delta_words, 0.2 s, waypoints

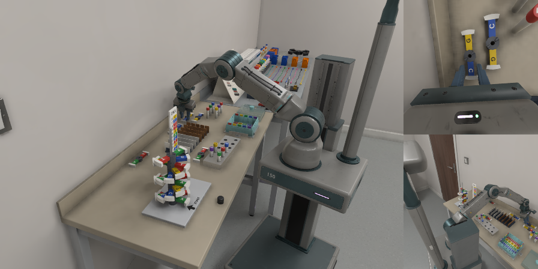R -80 664 1501, 2 93 36, 92 12 -37, 28. Base. Camera 1491, 1 46 89, 100 -2 0

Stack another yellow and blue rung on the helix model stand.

R left 1 down 11 away 1 B500500500
